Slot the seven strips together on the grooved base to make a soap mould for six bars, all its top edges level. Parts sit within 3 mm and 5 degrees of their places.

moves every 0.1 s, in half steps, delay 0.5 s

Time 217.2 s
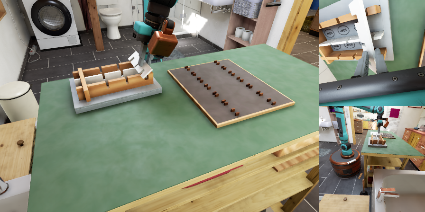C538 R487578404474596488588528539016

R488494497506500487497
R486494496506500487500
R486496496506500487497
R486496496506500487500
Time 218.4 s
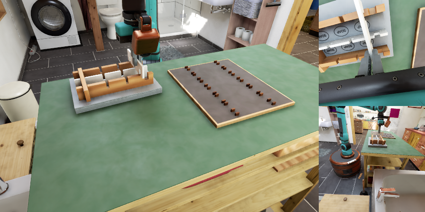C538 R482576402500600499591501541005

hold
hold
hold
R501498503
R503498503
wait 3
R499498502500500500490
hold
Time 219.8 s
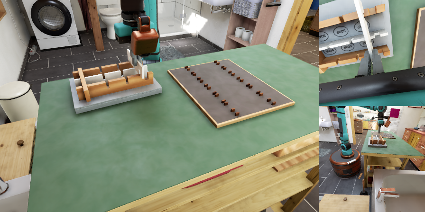C538 R482576402500600499591500541006

R501452503
R499438502
R497434501
R494442499
R480468496
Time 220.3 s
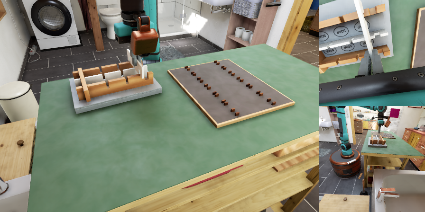C538 R482575402500600499591500541005

R463494490
R446520485
R437534483
R447542487
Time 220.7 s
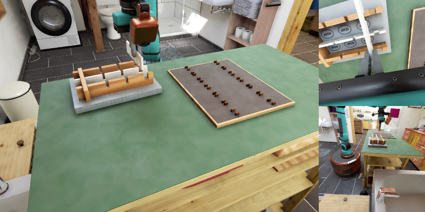C538 R482566402500600499591500541005

R464542493499500502500
R482534496
R493524501
hold
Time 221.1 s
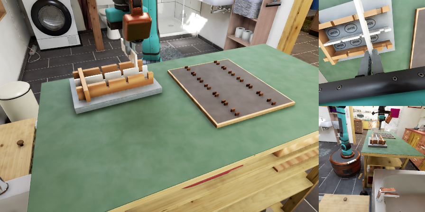C538 R475567400500600500591500541005

R499504502
hold
hold
hold
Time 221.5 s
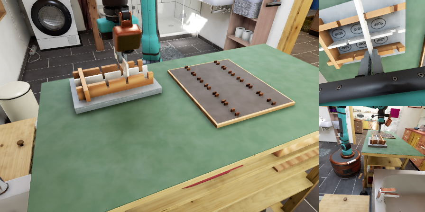C538 R471572399500600499591500541005

R501502503
R501508503
R502512501
R500514500
R500512500
R499512502
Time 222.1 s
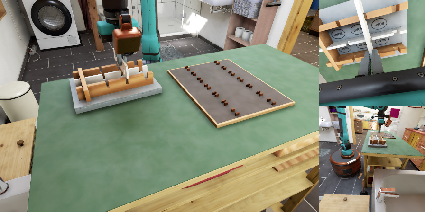C538 R470574399500600499591501541005

R501512503
R501514503
R501514503
R501514503
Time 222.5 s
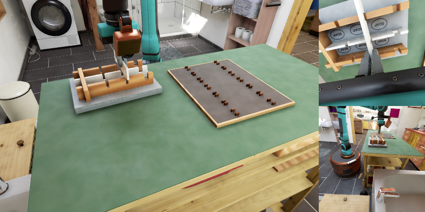C538 R470576398500600499591501541005

R499514502
R499514502
R499514502
R501512503
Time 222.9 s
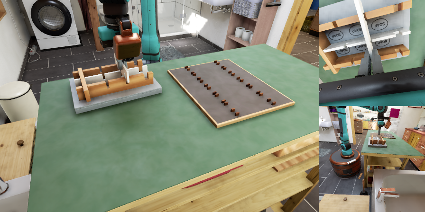C538 R470578398500600499591501541005

R501512503
R501512503
R501512503
R499514502
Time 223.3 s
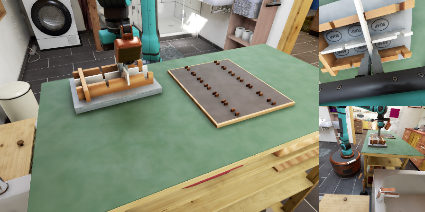C538 R470580398500600499591501541005

R499514502
R500514500
R502512501
R502510501
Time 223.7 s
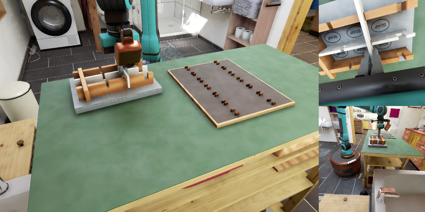C538 R470583399500600499591501541005

R501506503
hold
hold
hold
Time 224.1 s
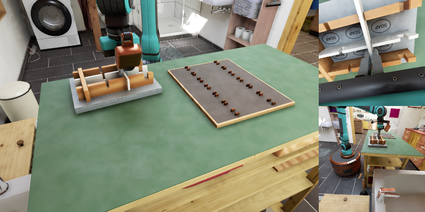C538 R470585398500600499591501541005

hold
R499500502502500501516
hold
hold
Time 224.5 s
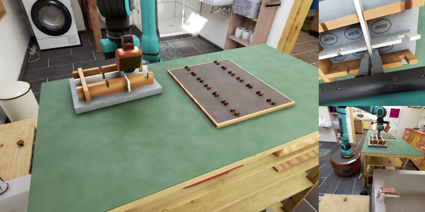C538 R470586399500600499591501541005

R502498501500500500500
R501496503
R501486503
R499474502
R499454502
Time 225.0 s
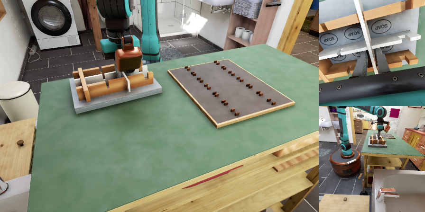C538 R470587398499600500591501541021

R500440504500502500500
R502440521500506500500
R502450540500514500535
R501464562500524500500
R499474575500536500500
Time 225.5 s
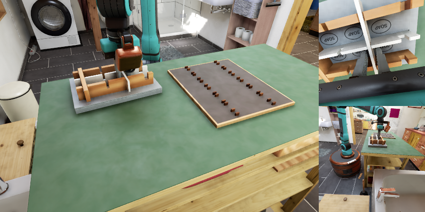C538 R470585398500600500591501541021

R500480584500544500500
R498484588500550500500
R501486589500552500500
R501486590500554500500
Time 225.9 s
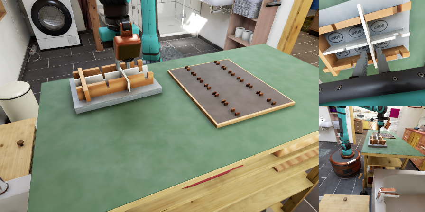C538 R471577401500600500593501537040

R501488591500554500500
R499488592500554500500
R500490590500552500500
R500490590500552500500
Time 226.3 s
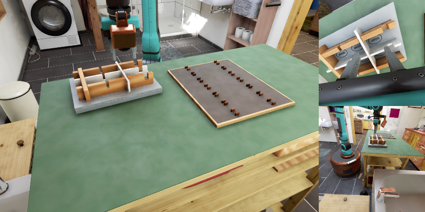C538 R470574413500600500599500516056

R500490589500552500500
R500490590500552500500
R500492590500554500500
R500492590502554499500
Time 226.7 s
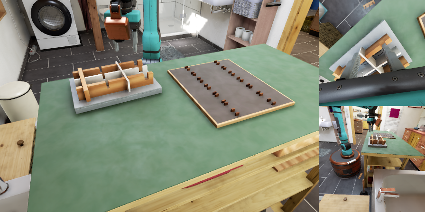C538 R470572427500600500599500488056

R500492590500554500500
R499490590500552500500
R500490591500552500500
R499490591500552500500
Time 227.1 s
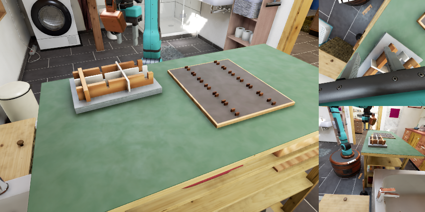C538 R470571440500600500592500461056

R499492591500552500500
R500492591500552500500
R501492591500550500500
R501492591503546500500
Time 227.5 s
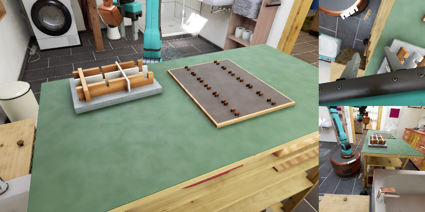C538 R470570453500600500578500437056

R500492584502534501500
R500492573502524501500
R501496552500512500500
R501500531
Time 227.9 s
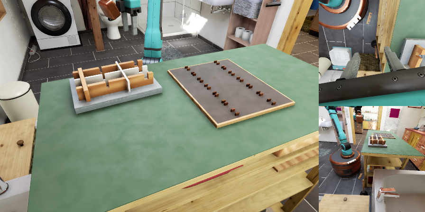C538 R470569467500600499558500418056

R500504515
hold
hold
hold
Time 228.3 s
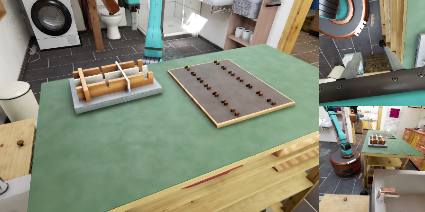C538 R470568479500600500542500409056

R492508503499498497472
R483518508495498496500
R466538513490494489500
R452554518483492484500
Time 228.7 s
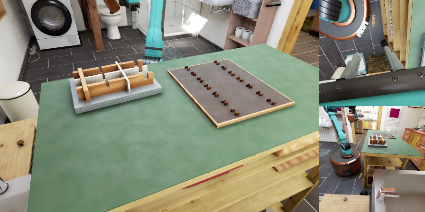C538 R470569482500600500540500408056

R440568521480490480500
R436574523479490479500
R433576523478490481500
R432576524477488479500
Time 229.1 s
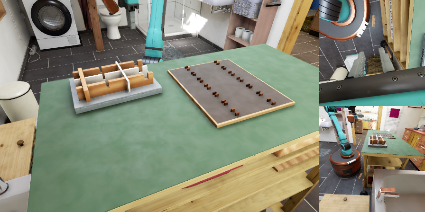C538 R468571483502600498541497409028

R431576525477488479500
R429580528475488478500
R426584528476488478500
R426592529474488476500
